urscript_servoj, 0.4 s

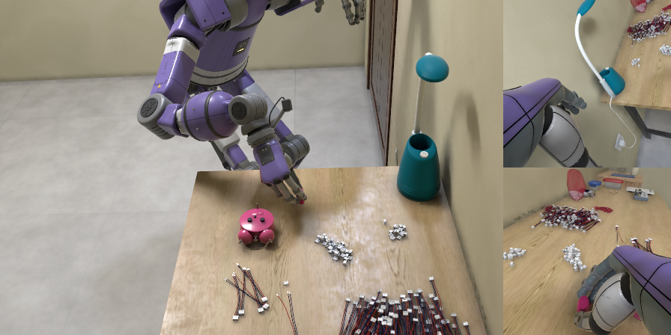R joints 74 52 -23 98 38 -73 73, 648 -348 49, 32 34 -88, 74 -68 0, 18, tips 15 29 124, 24 60 126, 6 62 125, -10 40 60. L joints 157 21 -75 108 88 -104 86, 454 -15 313, 0 0 -100, -100 0 0, 96, tips 15 12 123, 21 -106 124, 4 -106 125, -13 -107 122. Torso joints 247. Camera 1414 -1057 913, -64 49 -60, 65 75 -9
servoj([1.2925, 0.9159, -0.4078, 1.7136, 0.6639, -1.2741, 1.2812]) # right
rq_move(208) # right
set_thumb([0.015, 0.029, 0.124]) # right
set_index([0.024, 0.060, 0.126]) # right
set_middle([0.006, 0.062, 0.125]) # right
set_ring([-0.010, 0.040, 0.060]) # right
servoj([2.7482, 0.3630, -1.3042, 1.8884, 1.5362, -1.8196, 1.5081]) # left
rq_move(0) # left
set_thumb([0.015, 0.012, 0.123]) # left
set_index([0.021, -0.106, 0.124]) # left
set_middle([0.004, -0.106, 0.125]) # left
set_ring([-0.013, -0.107, 0.122]) # left
set_torso([0.247])

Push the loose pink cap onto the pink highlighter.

servoj([1.2845, 1.0634, -0.3168, 1.9638, 0.7845, -1.4550, 1.3953]) # right
rq_move(248) # right
set_thumb([0.017, 0.047, 0.119]) # right
set_index([0.022, 0.050, 0.122]) # right
set_middle([0.006, 0.055, 0.122]) # right
set_ring([-0.010, 0.042, 0.057]) # right
